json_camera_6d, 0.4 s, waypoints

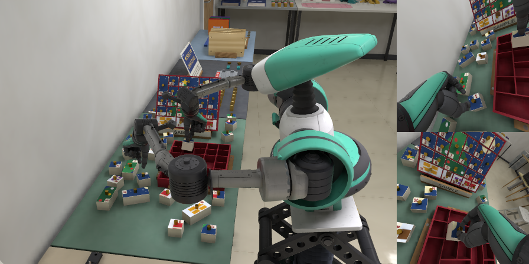R -37 22 1534, -17 92 36, 45 -25 85, 1, tips 15 36 124, 16 60 125, 7 44 67, -10 42 60, -21 41 54. L -205 110 1376, 0 89 46, 51 40 -76, 10, tips 15 -29 124, 15 -64 125, 7 -44 75, -10 -40 66, -22 -39 59. Base. Camera 826, 0 -89 -46
{"right": {"position": [-0.037, 0.022, 1.534], "rotation": [-0.875, -0.306, 0.375, 0.455, -0.253, 0.854], "gripper": 0.001, "thumb": [0.015, 0.036, 0.124], "index": [0.016, 0.060, 0.125], "middle": [0.007, 0.044, 0.067], "ring": [-0.010, 0.042, 0.060], "little": [-0.021, 0.041, 0.054]}, "left": {"position": [-0.205, 0.110, 1.376], "rotation": [0.861, -0.236, 0.451, 0.509, 0.399, -0.762], "gripper": 0.010, "thumb": [0.015, -0.029, 0.124], "index": [0.015, -0.064, 0.125], "middle": [0.007, -0.044, 0.075], "ring": [-0.010, -0.040, 0.066], "little": [-0.022, -0.039, 0.059]}, "base": [0.000, 0.000, 0.000]}

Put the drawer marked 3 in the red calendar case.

{"right": {"position": [-0.036, 0.027, 1.537], "rotation": [-0.870, -0.329, 0.367, 0.460, -0.276, 0.844], "gripper": 0.001, "thumb": [0.015, 0.038, 0.123], "index": [0.016, 0.058, 0.124], "middle": [0.006, 0.044, 0.067], "ring": [-0.011, 0.041, 0.061], "little": [-0.021, 0.040, 0.055]}, "left": {"position": [-0.204, 0.114, 1.379], "rotation": [0.861, -0.237, 0.451, 0.509, 0.399, -0.763], "gripper": 0.010, "thumb": [0.015, -0.030, 0.124], "index": [0.016, -0.064, 0.126], "middle": [0.007, -0.044, 0.073], "ring": [-0.010, -0.040, 0.066], "little": [-0.021, -0.039, 0.059]}, "base": [0.000, 0.000, 0.000]}
